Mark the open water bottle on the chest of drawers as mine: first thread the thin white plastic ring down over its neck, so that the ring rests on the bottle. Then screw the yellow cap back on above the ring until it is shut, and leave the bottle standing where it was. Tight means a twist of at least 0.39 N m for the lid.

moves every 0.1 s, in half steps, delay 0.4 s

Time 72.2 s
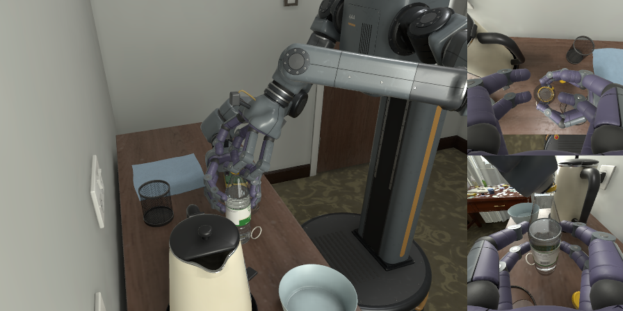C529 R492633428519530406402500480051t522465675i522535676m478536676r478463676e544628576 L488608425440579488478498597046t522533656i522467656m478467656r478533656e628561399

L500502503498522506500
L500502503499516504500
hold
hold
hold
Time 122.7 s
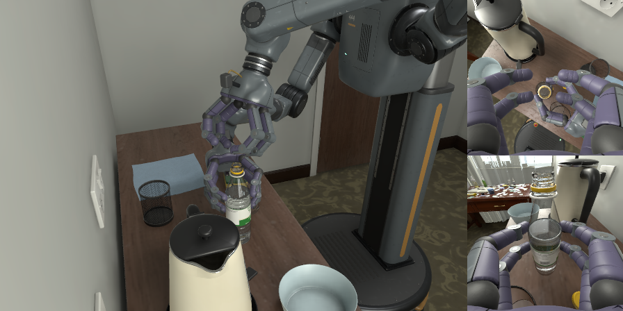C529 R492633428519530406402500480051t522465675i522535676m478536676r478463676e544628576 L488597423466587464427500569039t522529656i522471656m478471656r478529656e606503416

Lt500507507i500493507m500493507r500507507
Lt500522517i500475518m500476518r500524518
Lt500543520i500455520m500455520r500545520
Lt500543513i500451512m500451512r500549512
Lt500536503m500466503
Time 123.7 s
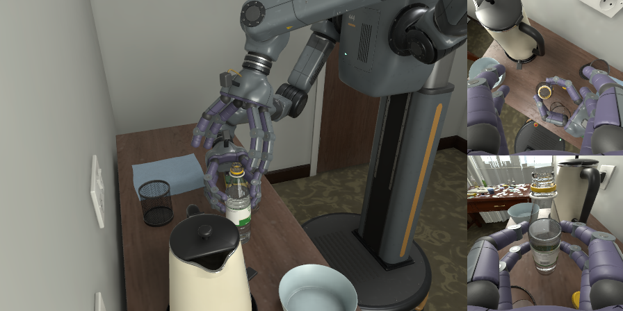C529 R492633428519530406402500480051t522465675i522535676m478536676r478463676e544628576 L488597422466587464427500569151t522585676i522414676m478414676r478586676e606503416

Rt500502500i500498500m500497500r500503500 Lt500486500i500513500m500512500r500488500
Rt500499500i500501500m500501500r500499500 Lm500512500r500488500
Rt500498500i500502500m500502500r500498500 Lt500491500i500511500m500511500r500489500
Rt500497500i500503500m500503500r500497500 Lt500495500i500511500m500511500r500489500
Rt500496500i500504500m500504500r500496500 Lt500496500i500512500m500511500r500489500
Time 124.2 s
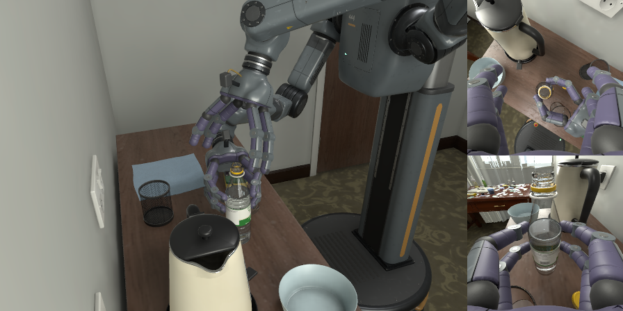C529 R492633428519530406402500480051t522464676i522535676m478536676r478463676e544628576 L488597422466587464427500569143t522580676i522418676m478418676r478582676e606503416

Rt500488500i500513500m500512500r500488500 Lt500496500i500511500m500511500r500489500
Rt500487500i500513500m500512500r500488500 Lt500494500i500511500m500511500r500489500
Rr500491500 Lt500492500i500512500m500511500r500488500
Rt500496500 Lt500492500i500512500m500511500r500488500
Rr500499500 Lt500491500i500512500m500511500r500488500
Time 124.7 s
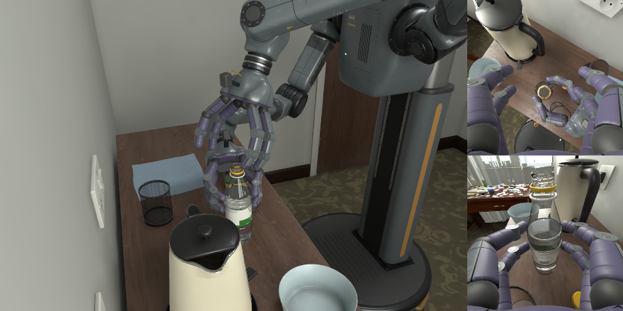C529 R492633428519530406402500480064t522458676i522541676m478542676r478457676e544628576 L488597422466587464427500569114t522569676i522436676m478435676r478564676e606503416

Lt500491500i500505500m500511500r500495500
Lt500491500i500505500m500505500r500495500
Lt500491500i500504500m500504500r500496500
Lt500491500
Lt500497500i500507499m500508499r500493499
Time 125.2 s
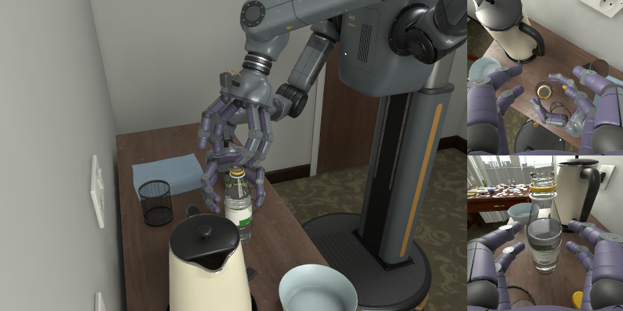C529 R492633428519530406402500480084t522448676i522551676m478551676r478448676e544628576 L488597422466587464427500569085t522557676i522452676m478451676r478548676e606503416

Lt500498500i500501500m500501500r500499500
Lt500496499i500505499m500506499r500494499
Lt500498500i500498500m500497500r500502500
hold
R499498501
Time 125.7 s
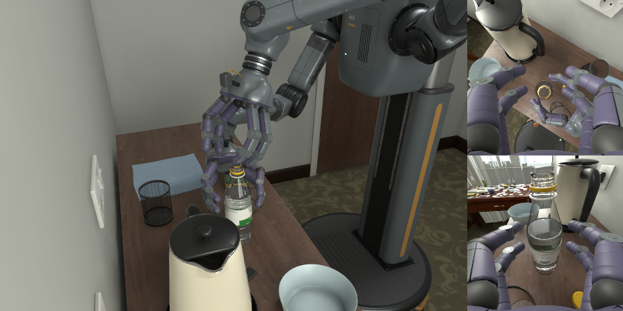C529 R492633428519530406402500480084t522448676i522551676m478551676r478448676e544628576 L488597422466587464427500569070t522547676i522458676m478458676r478542676e606503416

R499492507 L499496501500498500500
R498484517 L497492503503494503500
R493472532 L495488503509486505500
R491460546499500499500 L492484503514474505500
R489450557 L488482505520460507500
R484446569 L482482508526448510500
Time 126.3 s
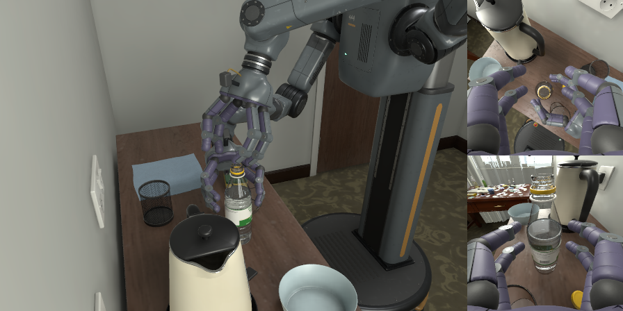C529 R492631430519530406402500480084t522448676i522551676m478551676r478448676e544629577 L488597423466587464426499567069t522545676i522456676m478456676r478544676e606503417

R483444579 L479484511529440512500
R485442583 L478490513529436512500
R485440583 L477494517529434510500e466510502
R483438582 L476498518527434508500e464522495
R484432575 L474504517526434507500e463526494
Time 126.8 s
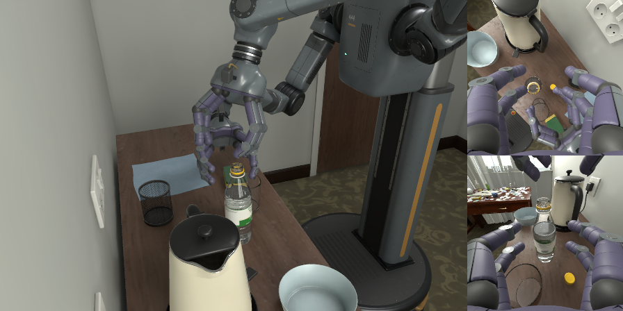C529 R488618446518529406402500481084t522448676i522551676m478551676r478448676e543630588 L485592424472591470406481530069t522545676i522456676m478456676r478544676e601502418

R487422566 L473506519526434507500e462524498
R486412557 L471508520524432506500e458514508
R489408552 L473510521521432503500e458516508
R490410550 L473512524520432502500e458522505
R491418546 L474518523520432502500e459518509
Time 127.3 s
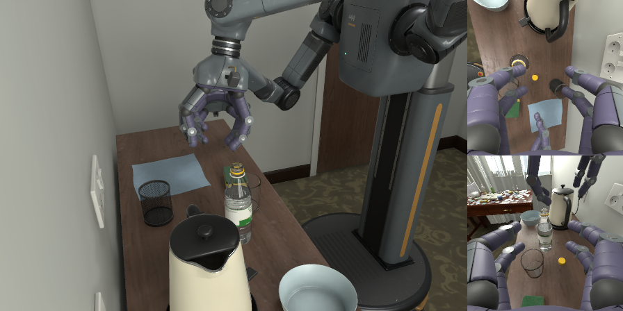C529 R484599467518529406402500481084t522448676i522551676m478551676r478448676e539629600 L478593430481596479410475464069t522545676i522456676m478456676r478544676e591507419

R493438534 L474520520518430500500e461510516
R495460520 L477520520517430499500e461508519
R496482510 L480520520515430498500e461510519
L481522518514432496500e466512518
L485524516512440495500e470514513
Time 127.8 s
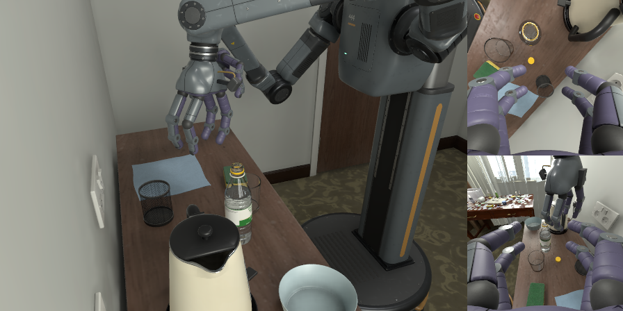C529 R482577480519529406402500481084t522448676i522551676m478551676r478448676e532623603 L471597436491599489453486413069t522545676i522456676m478456676r478544676e579511422

R501500499 L488524513510452495500e476520506
L492520509505466497500e483520501
L495518509504478498500e489518498
L498512506e494512498
L502508504500498500500e497508497
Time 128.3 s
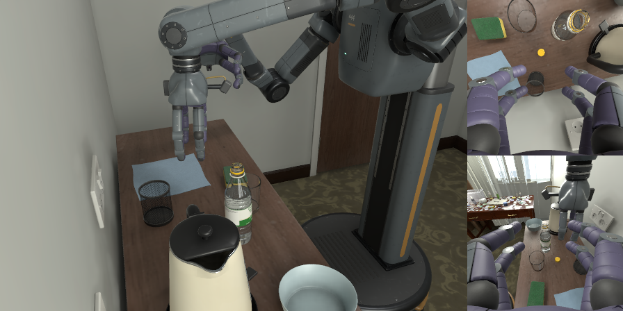C529 R481575481519529406402500480084t522448676i522551676m478551676r478448676e531622603 L466603441499600498510499401069t522545676i522456676m478456676r478544676e570515426

L500502503
hold
hold
hold
R500506500e499506501 L500506500e500506500
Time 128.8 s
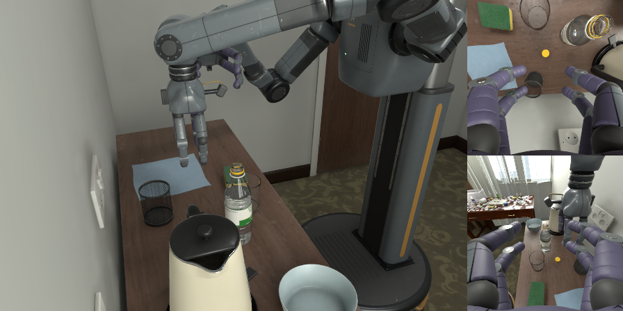C529 R482575481519529406402500480084t522448676i522551676m478551676r478448676e531622603 L466606443500600500520500402069t522545676i522456676m478456676r478544676e568517426

R500518500e499516501 L500518500e500518500
R500530500e500530500 L500530500e500530500
R500540500e503540500 L500540500e500538500
R500550500e504544501 L500550500e499544499
R500548500e503544503 L500550500e499544499
R500542500e500542500 L500542500e500540500
R501538501e499540499 L501538501e500540500
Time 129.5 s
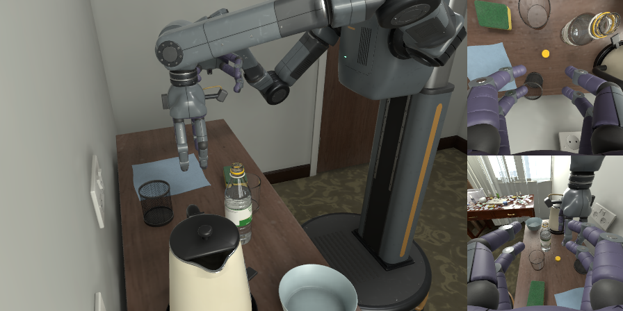C529 R482580481519529406402500480084t522448676i522551676m478551676r478448676e531628603 L466611442500600500520500402069t522545676i522456676m478456676r478544676e568523426

R501538501e500540500 L501538501e500540500
R500540500e500540500 L500540500e500540500
R500542500e500540500 L500540500e500540500
R500540500e500540500 L500540500e500540500
R500538500e499538499 L500540500e500540500
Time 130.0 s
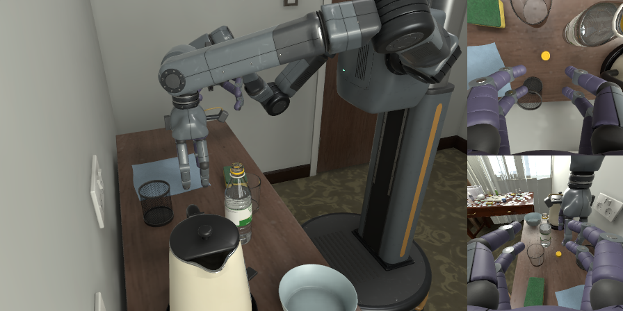C529 R482593481519529406402500480084t522448676i522551676m478551676r478448676e531640604 L466624443500600500520500402069t522545676i522456676m478456676r478544676e568535426

R500536500e497538500 L500538500e500540500
R500538500e497540500 L500538500e500540500
R500542500e500542500 L500540500e500542500
R501542501e500542500 L501542501e500542500
R501536501e497540497 L501536501e500540500
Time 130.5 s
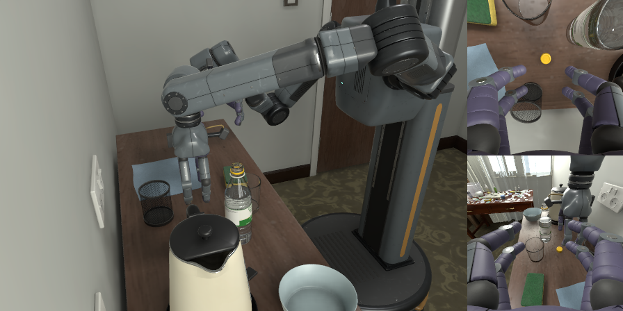C529 R482604481519529406402500480084t522448676i522551676m478551676r478448676e531651604 L466635442500600500520500402069t522545676i522456676m478456676r478544676e568546426

R500524500e493534496 L500524500e501534501
R500510500e494518498 L500510500
Re499504499
hold
hold
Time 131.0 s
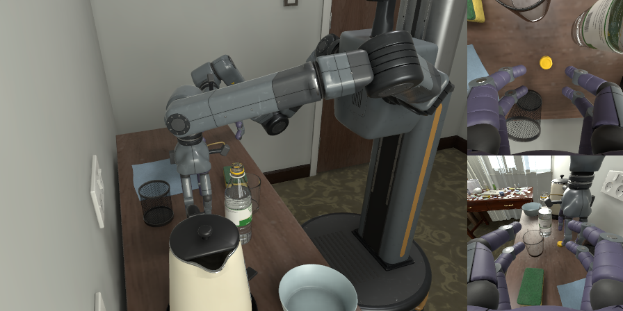C529 R482614481519529406402500480084t522448676i522551676m478551676r478448676e531662603 L466646443500600500520500402069t522545676i522456676m478456676r478544676e568557426

hold
L499510499t500498500i500501500m500502500r500499500
L499520499t500490500i500510500m500510500r500490500
L499532499t500488500i500512500m500512500r500488500
L500538497t500497500i500502500m500502500r500498500
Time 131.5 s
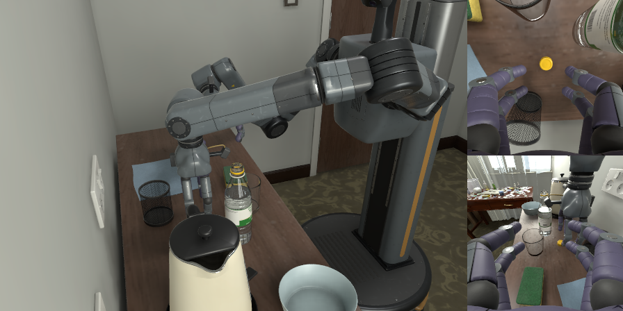C529 R482615481519529406402500480084t522448676i522551676m478551676r478448676e530662603 L466646443500600500520500402069t522545676i522456676m478456676r478544676e568557426

L501538499t500495499i500507499m500507499r500493499
L500530500t500496500i500503500m500503500r500497500
L500522500t500494499i500507499m500507499r500493499
L500512500t500489498i500514497m500514497r500486497
L500506500t500498500i500502500m500502500r500498500
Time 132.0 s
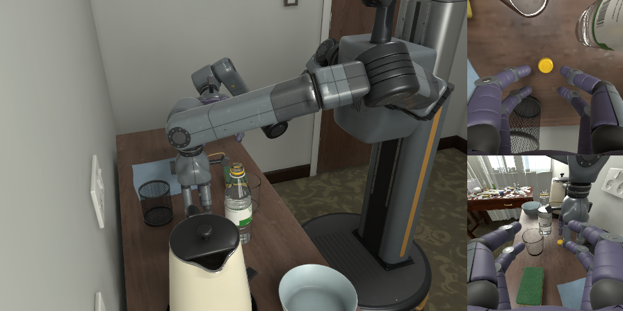C529 R482615481519529406402500480084t522448676i522551676m478551676r478448676e530662603 L466653442500600500520500402053t522536676i522464676m478463676r478536676e567560426

Lt500502501i500497501m500498501r500502501
hold
Lt500494501i500506501m500506501r500494501
Lt500489501i500510501m500510501r500490501
Lt500488500i500511500m500511500r500489500
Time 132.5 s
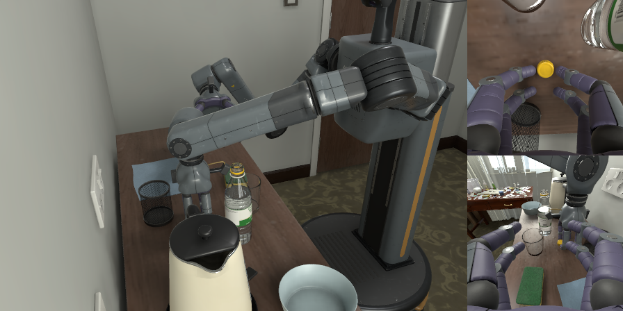C529 R482615481519529406402500480084t522448676i522551676m478551676r478448676e530662603 L465657442500600500520500402033t522526675i522474674m478474674r478526674e566561426

Lt500494500i500505500m500505500r500495500
Lt500497499i500502499
Lt500492496i500511496m500507497r500493497
Lt500486494i500520493m500516494r500484494
Lt500482493i500526490m500521491r500479491
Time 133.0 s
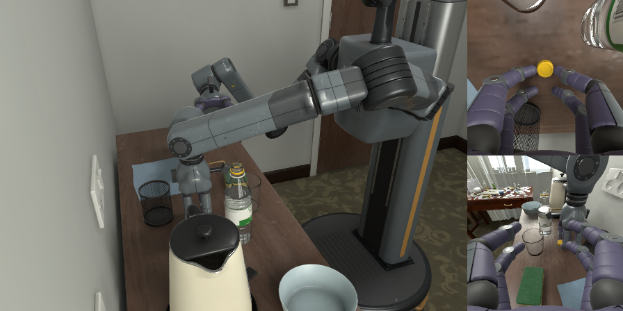C529 R482615481519529406402500480084t522448676i522551676m478551676r478448676e530662603 L465657442500600500520500402027t522522677i522475677m478480676r478520676e566561426

hold
Lm500509496r500491496
hold
hold
hold
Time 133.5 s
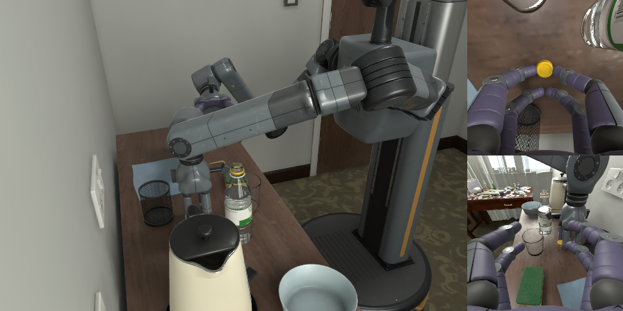C529 R482615481519529406402500480084t522448676i522551676m478551676r478448676e530662603 L465657442500600500520500402025t522521676i522476676m478493671r478507671e566561426

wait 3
L501500499
L501494499
L500482500
L500468500e505494497
L501468501
L501476501
L499486501
hold
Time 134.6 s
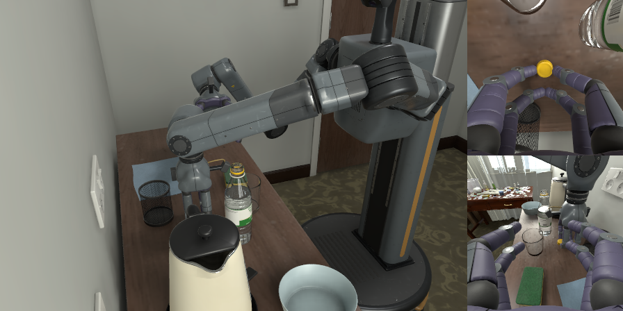C529 R482615481519529406402500480084t522448676i522551676m478551676r478448676e530662603 L465653442500600500520500402025t522521676i522476676m478493671r478507671e567560425

L500498500
hold
hold
L500488497
R501500499 L497472495500498503500
R504502487 L494448489498494511500
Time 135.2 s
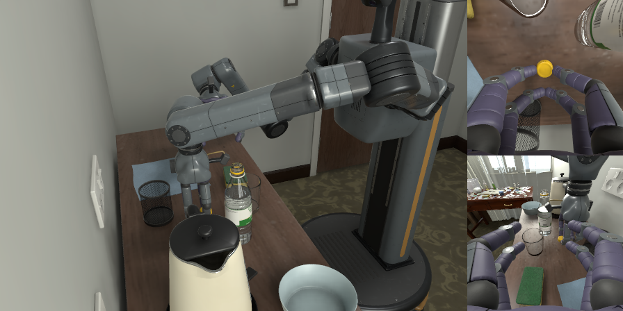C529 R482615481519529406402500480084t522448676i522551676m478551676r478448676e531662603 L466650442500600500520500402025t522521676i522476676m478493671r478507671e567559425

R507504468 L491428484494490519500
R512506444 L487408475493482529500e554464484
R518508422 L487398470492478536500e565464481
R520510408 L488394465493476534500e563464486
R520512405 L491392465496474529500e551466494
R520512405 L495394466501472520500e538472499
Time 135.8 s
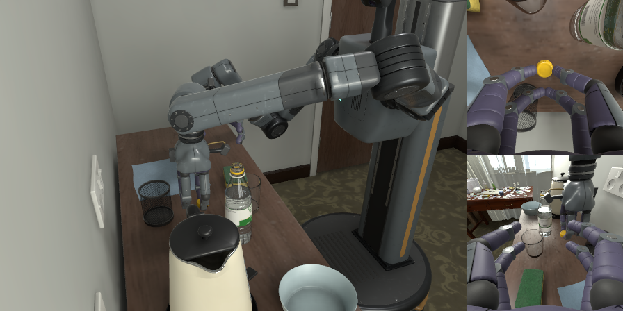C529 R482616476519529406402500480084t522448676i522551676m478551676r478448676e530662599 L463637439490599497526500403025t522521676i522476676m478493671r478507671e575552424

R519514407 L499396465505472512500e527474506
R518520414 L515400462506470508500e526476507
R517528424500502500500 L532406464507466504500e530478505
R515536435 L552422469511462499500
R511538448 L569440473512460495500
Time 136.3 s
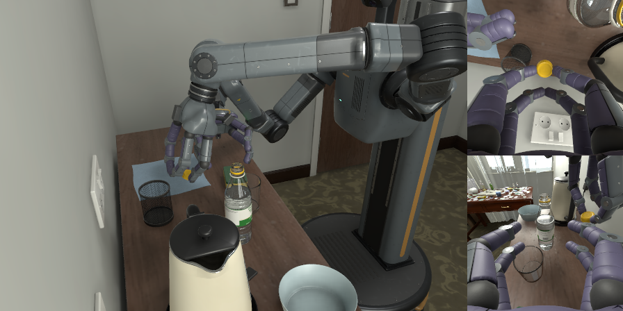C529 R488619451520529406402500480084t522448676i522551676m478551676r478448676e529659584 L460608429466593488548507413025t522521676i522476676m478493671r478507671e588544422

R509538457 L580470480517458483500
R508534464 L581496487521458473500
R503524473 L567518490522464466500
R502516483t500504500i500496500m500496500r500504500 L551530494522472463500
Rt500505500i500495500m500495500r500505500 L531534498517482472500
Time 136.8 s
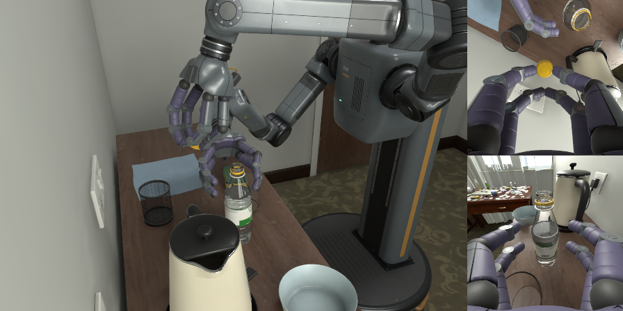C529 R492628433519529406402500480084t522448676i522551676m478551676r478448676e531659575 L473587420470594486575515435025t522521676i522476676m478493671r478507671e599539422

R500502500t500505500i500495500m500495500 L517526502509490484500e483512495
Rt500505500i500495500m500495500r500505500 L509514502502496491500
Rt500505500i500495500m500495500r500505500
R500500500t500505500i500495500m500495500r500505500
Rt500505500i500495500m500495500r500505500
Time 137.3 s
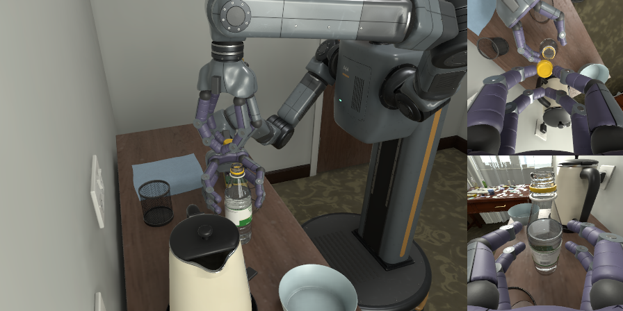C529 R492633428519529406402500480077t522452676i522548676m478548676r478452676e532659573 L489592419498600499591502460025t522521676i522476676m478493671r478507671e596540422

Rt500505500i500495500m500495500r500505500 L500500500
Rt500505500i500495500m500495500r500505500
Rt500505500i500495500m500495500r500506500
Rt500505500i500495500m500499500r500501500
Rt500501500i500499500r500502500
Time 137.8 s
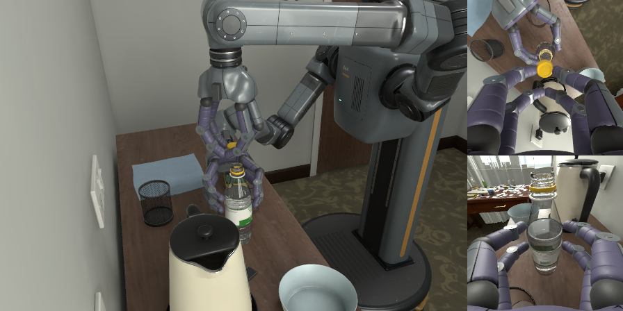C529 R492633428519529406402500481063t522459676i522541676m478541676r478458676e532659573 L489593419500600500592500461025t522521676i522476676m478493671r478507671e595540422

Rt500506499i500491498m500490498r500510498
Rt500512496i500482495m500480495r500520495 L500502500t500481492i500529488m500512494r500488494
Rt500517495i500475493m500474493r500526493 L502508504t500477490i500534485m500517491r500483491
Ri500477494 L505516507i500535484m500518491r500482491
L506526508501500501500t500476490
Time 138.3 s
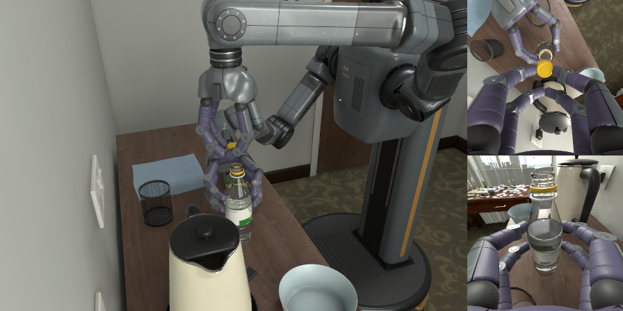C529 R493633428519529406402500480056t522462676i522538676m478540676r478460677e532659573 L489593419500600500592500460025t522521676i522476676m478493671r478507671e595540422

Rm500476494 L505532510
L505532507
L503528503501500499500
L501520501
L499512501
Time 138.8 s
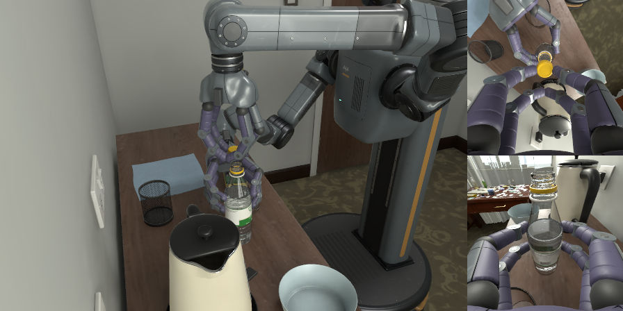C529 R493633428519529406402500480052t522464675i522536675m478538676r478462676e532659573 L490598420500600500592501460024t522521676i522477676m478493671r478507671e597541420

hold
hold
hold
hold
L501500501
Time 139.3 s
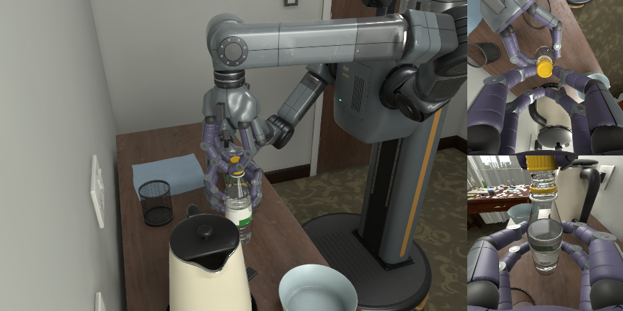C529 R493633428519529406402500481052t522464675i522536675m478538676r478462676e532659573 L491604421500600501592500460024t522521676i522477676m478493671r478507671e597542420

L501502501
L503504500
L500506500
L500508500
L500510500
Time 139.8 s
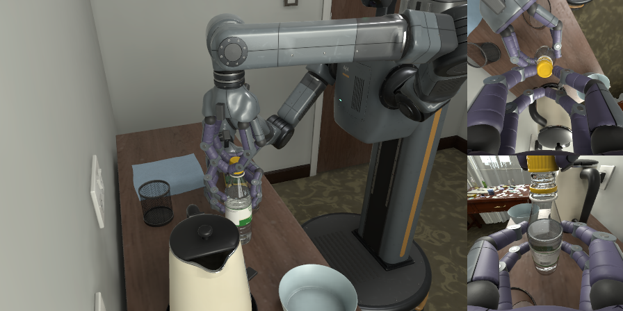C529 R493633428519529406402500481052t522464675i522536675m478538676r478462676e532659573 L491604421500600501592500460024t522521676i522477676m478493671r478507671e597542420

L500512500
L500514500
L500516500
hold
R500500500 L500500500
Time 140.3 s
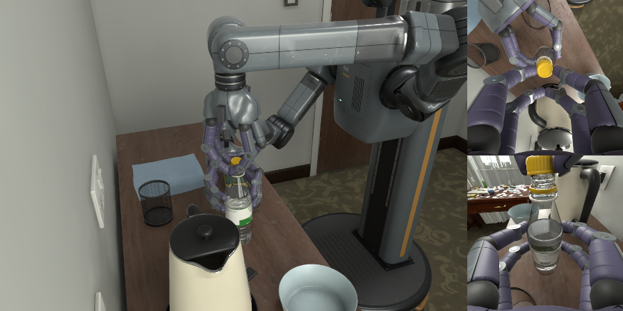C529 R493632428519529406402500481052t522464675i522536675m478538676r478462676e532659573 L491605421500600501592501460024t522521676i522477675m478493671r478507671e597543419

hold
hold
hold
hold
hold
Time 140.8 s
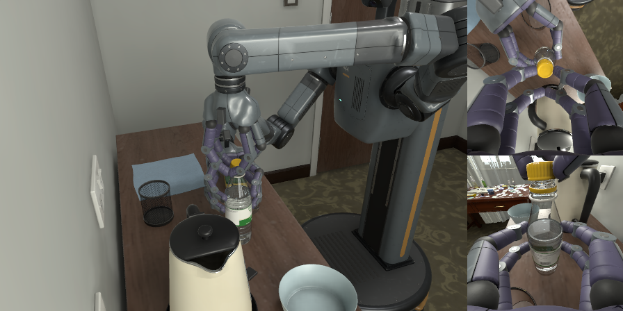C529 R493633428519529406402500481052t522464675i522536675m478538676r478462676e532659573 L491605421500600501592500460024t522521676i522478675m478493671r478507671e597543419

L497502500499518501500
L493504502499540501500
L489504506500562500500
L486504509500576500500t500475489i500533486
L488504511500584500500e487514494
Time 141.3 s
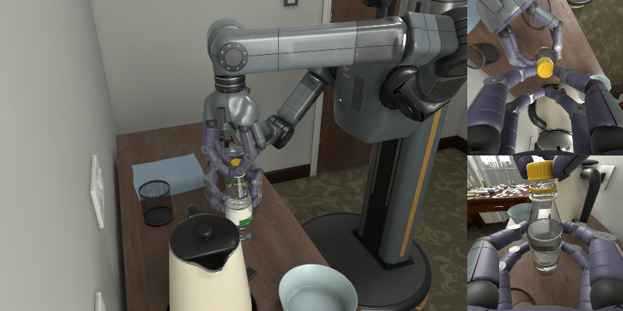C529 R493633427519529406402500481052t522464675i522536675m478538676r478462676e532659573 L491605421500600501591500459024t522521676i522478675m478493671r478507671e597543419

L491504513500584500500e488516492
L492506515500584500500e491512495
L495504517500584500500e496510496
L498504517500584500500e497512495
L499504516500584500500e501512493
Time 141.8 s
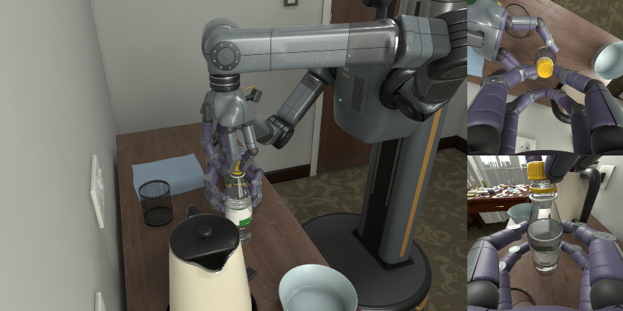C529 R493633427519529406402500481052t522464675i522536675m478538676r478462676e532659573 L488606424501600501548500412024t522521676i522477675m478493671r478507671e593545418

L502506515501584501500e502512491
L505506515501584501500e505512491
L509504514500584500500e506512490
L509504514500584500500e508512488
L512504511500584500500e509512490
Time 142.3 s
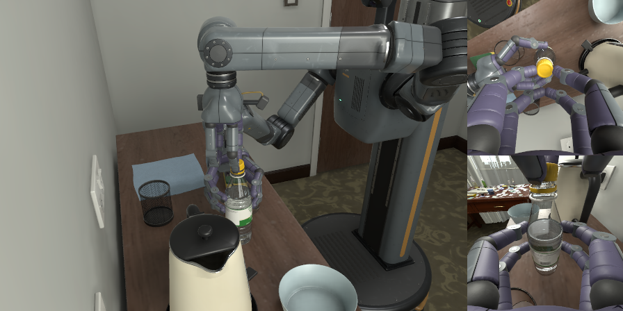C529 R493633427519529406402500481052t522464675i522536675m478538676r478462676e532659573 L487606428501600500472500404024t522521676i522477675m478493671r478507671e592548417

L515504510500584500500e511512488
L516504506501584499500e511514488
L516504503501584499500e512514487
L517504502501584499500e513514488
L517504499500584500500e513514488
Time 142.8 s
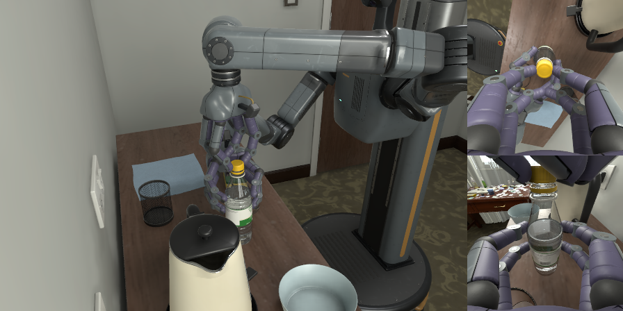C529 R493633427519529406402500481052t522464675i522536675m478538676r478462676e532659573 L490606432500600499412500452024t522520676i522476676m478493671r478507671e594551415

L517504496500584500500e513516488
L517504493501584499500e513516488
L515504492501584499500e511516488
L512504489501584499500e509514490
L512504487499584499500e508514491
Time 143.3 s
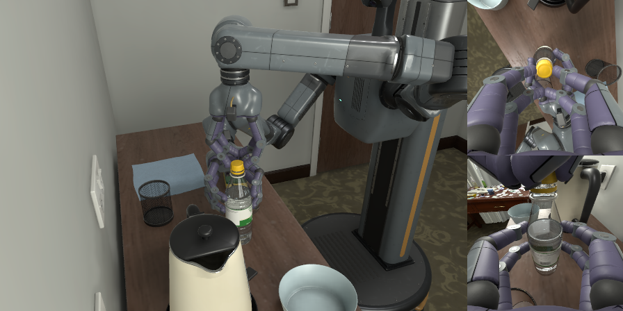C529 R493633427519529406402500481052t522464675i522536675m478538676r478462676e532659573 L494606432499600499404500529024t522520676i522476676m478493671r478507671e598554412

L510504485499584499500e508516491
L506504484501584499500
L505504483501582499500
L502504486499568499500t500477490i500535484
L499504489499550499500
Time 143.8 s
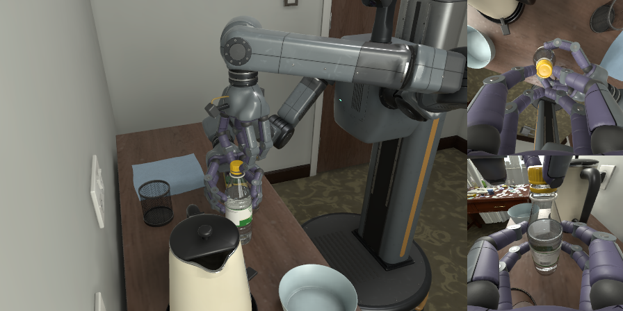C529 R493633427519529406402500481052t522464675i522536675m478538676r478462676e532659573 L498606430499600499453500588024t522520676i522476676m478493671r478507671e601558409

L500502494500528500500
hold
hold
hold
Lt500482493i500527489m500513493r500487493
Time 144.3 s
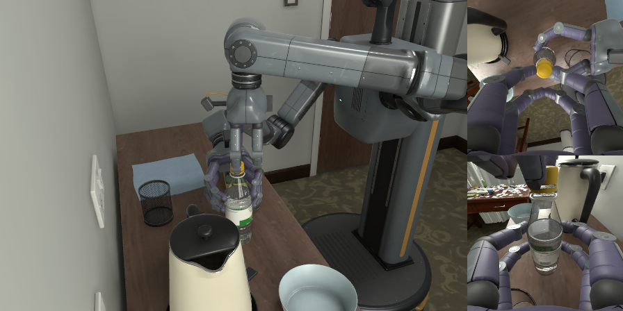C529 R493633427519529406402500481052t522464675i522536675m478538676r478462676e532659573 L499606426499600500513500599024t522520676i522476676m478493671r478507671e602560408

Lt500494498i500510497m500505498r500495498
Lt500501500i500499500m500499500r500501500
Lt500502500i500498500m500498500r500502500
Lt500503500i500497500m500497500r500503500
Lt500504500i500496500m500496500r500504500
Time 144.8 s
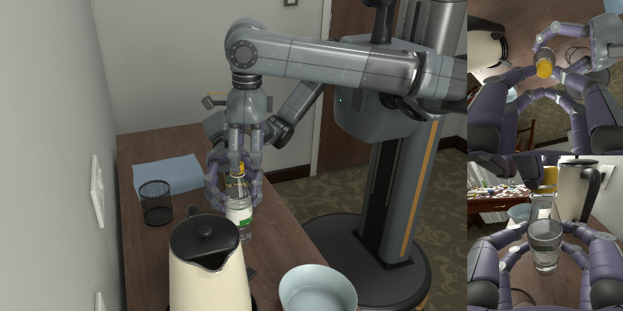C529 R493633427519529406402500481052t522464675i522536675m478538676r478462676e532659573 L499606426499600500514500599025t522520676i522476676m478493671r478507671e602560408

Lt500507500i500493500m500486503r500514503
L500500500i500497500m500485504r500515504
Lt500502500i500501500m500486504r500514504
Li500502500m500492502r500508502
Lm500495501r500505501
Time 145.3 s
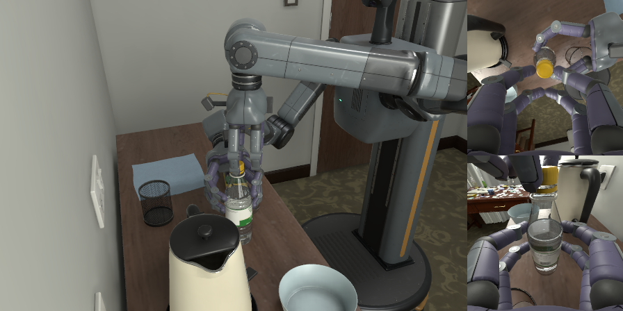C529 R493633427519529406402500481052t522464675i522536675m478538676r478462676e532659573 L499607426499600500514500599034t522525676i522472676m478489671r478511671e602560408

hold
hold
hold
L499500501500494500500
L499502507500464500500e496500502
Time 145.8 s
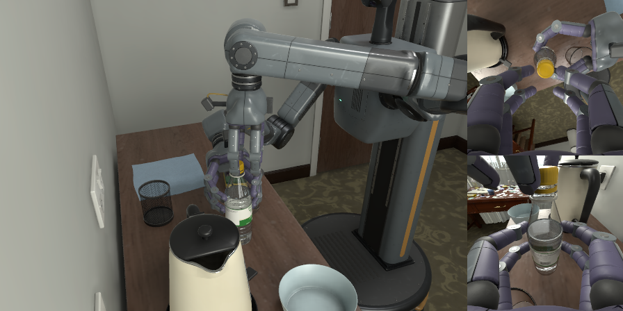C529 R493633427519529406402500481052t522464675i522536675m478538676r478462676e532659573 L499607426499600500514500599038t522529676i522471676m478472676r478528676e602560408

L498502514500432500500
L497504516500416500500
L494504516500414500500e492490506
L492504515500414500500e489490506
L491504513500414500500e489490506
L488504511500414500500e488490508
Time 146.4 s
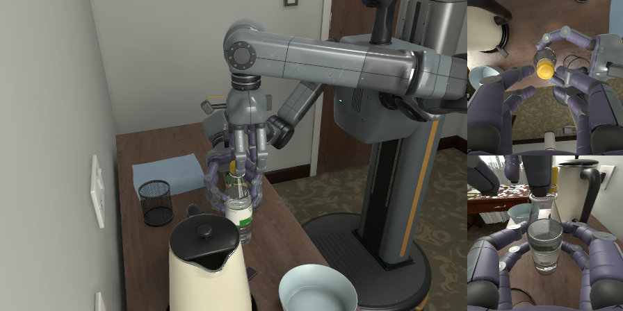C529 R493633427519529406402500480052t522464675i522536675m478538676r478462676e532659573 L498607428499600500471500596038t522529676i522471676m478472676r478528676e601558409

L488504508500420500500e486490509
L492502506500450500500
hold
L500500500500498500500
hold
